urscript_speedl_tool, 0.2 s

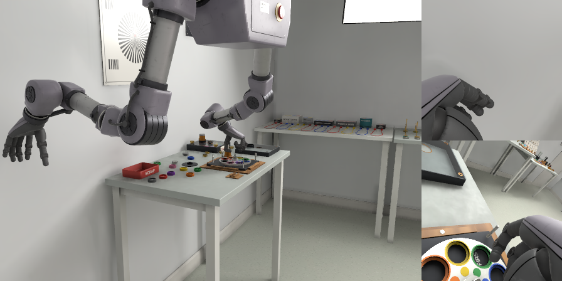R 118 368 1625, -1 100 0, 98 1 19, 24, tips 16 19 109, 23 74 110, 5 43 74, -11 40 65, -27 38 59. L -521 244 996, 0 100 0, 83 0 -56, 96, tips 15 12 123, 26 -105 124, 5 -106 125, -16 -106 122, -40 -102 103. Base. Camera 434, 0 19 98, 100 0 0

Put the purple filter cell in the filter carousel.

speedl(in_tool([0.000, 0.000, 0.000, 0.00, 0.00, 0.00]), a=5) # right
rq_move(131) # right
set_thumb([-0.004, -0.075, 0.070]) # right
set_index([0.005, 0.092, 0.068]) # right
set_middle([0.000, 0.065, 0.171]) # right
set_ring([0.000, 0.000, 0.000]) # right
set_little([0.000, 0.000, 0.000]) # right
speedl(in_tool([0.000, 0.000, 0.000, 0.00, 0.00, 0.00]), a=5) # left
rq_move(0) # left
set_thumb([0.000, 0.000, 0.000]) # left
set_index([0.000, 0.000, 0.000]) # left
set_middle([0.000, 0.000, 0.000]) # left
set_ring([0.000, 0.000, 0.000]) # left
set_little([0.000, 0.000, 0.000]) # left
set_base([0.000, 0.000, 0.00])
